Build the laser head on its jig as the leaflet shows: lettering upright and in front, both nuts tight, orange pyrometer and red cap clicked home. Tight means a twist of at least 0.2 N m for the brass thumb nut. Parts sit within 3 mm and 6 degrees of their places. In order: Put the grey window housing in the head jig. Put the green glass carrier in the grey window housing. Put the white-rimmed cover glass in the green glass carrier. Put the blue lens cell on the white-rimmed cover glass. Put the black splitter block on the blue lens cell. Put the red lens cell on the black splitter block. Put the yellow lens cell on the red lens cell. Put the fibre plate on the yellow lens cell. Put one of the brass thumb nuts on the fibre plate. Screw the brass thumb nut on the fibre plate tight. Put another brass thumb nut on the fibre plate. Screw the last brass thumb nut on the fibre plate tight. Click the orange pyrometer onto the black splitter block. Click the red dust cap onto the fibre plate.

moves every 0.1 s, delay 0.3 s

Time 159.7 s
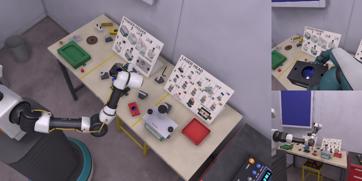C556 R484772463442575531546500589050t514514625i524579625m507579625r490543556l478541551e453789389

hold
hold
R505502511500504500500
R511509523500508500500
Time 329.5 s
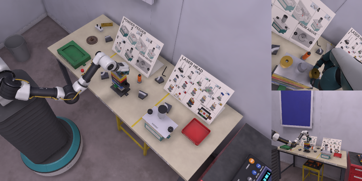C556 R481818496500600500580500560009t514530625i517565625m507544570r490542562l479541555e401812451

Rt499495500i500505500
Rt493498500i506502500
Rt486502500i513498500
Rt483507500i515493500
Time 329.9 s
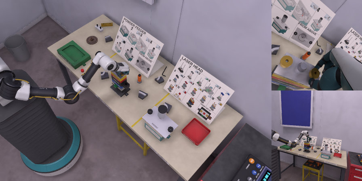C556 R481818496500600500580500560015t516526625i515569625m507544570r490542562l479541555e401812451

Rt488509500i511492500
Rt498510499i503491499
Rt507513499i496488498
Rt511513498i493487496
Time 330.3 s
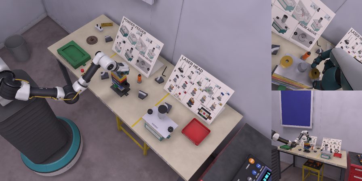C556 R481818496500600500580500560011t501529625i529566626m507544570r490542562l479541555e401812451

Rt511507499i494490497
Ri494491497
Rt511506499i494491497
Rt512507498i493491496
